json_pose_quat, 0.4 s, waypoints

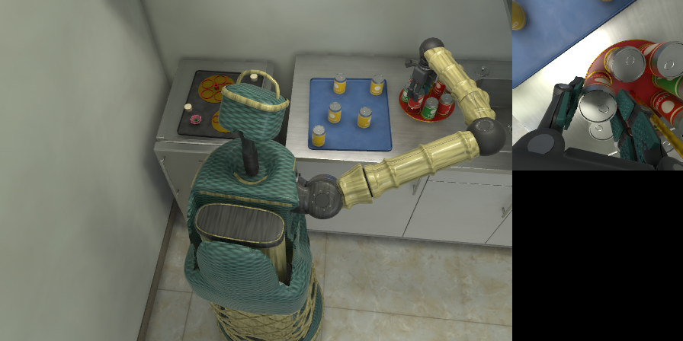R 722 -539 131, -1 0 -100, 74 -67 -1, 50. Base. Camera -691 -262 1602, 52 18 -83, 21 -98 -8
{"arm": {"position": [0.722, -0.539, 0.131], "rotation": [0.003, -0.914, -0.405, 0.005], "gripper": 0.050}, "base": [0.000, 0.000, 0.000]}

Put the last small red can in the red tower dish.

{"arm": {"position": [0.724, -0.541, 0.110], "rotation": [0.000, -0.914, -0.405, 0.004], "gripper": 0.041}}
